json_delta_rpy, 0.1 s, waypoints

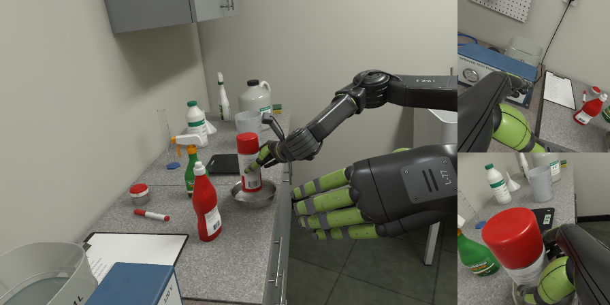R 673 -256 1011, 78 -7 -62, -8 -100 1, 60, tips 16 13 124, 21 89 127, 4 87 126, -12 85 122, -27 89 109. L 462 235 1215, 41 -72 -56, -88 -48 -2, 96, tips 15 12 123, 21 -106 124, 4 -106 125, -13 -107 122, -28 -104 102. Camera 500 604 1428, 25 -89 -39, -97 -21 -13

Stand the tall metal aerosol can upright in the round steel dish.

{"right": {"position": {"x": -1.3, "y": -21.9, "z": -35.7}, "rotation": {"roll": -0.1, "pitch": 0.0, "yaw": -0.3}, "grip": 0.48, "thumb": {"thumb_x": 1.0, "thumb_y": 17.9, "thumb_z": -2.2}, "index": {"index_x": 0.0, "index_y": -2.3, "index_z": 0.5}, "middle": {"middle_x": 0.3, "middle_y": -14.1, "middle_z": -2.3}, "ring": {"ring_x": 0.0, "ring_y": 0.7, "ring_z": 0.0}, "little": {"little_x": -0.1, "little_y": 1.2, "little_z": 0.0}}, "left": {"position": {"x": -0.1, "y": -0.3, "z": 0.1}, "rotation": {"roll": 0.0, "pitch": -0.1, "yaw": 0.0}}}
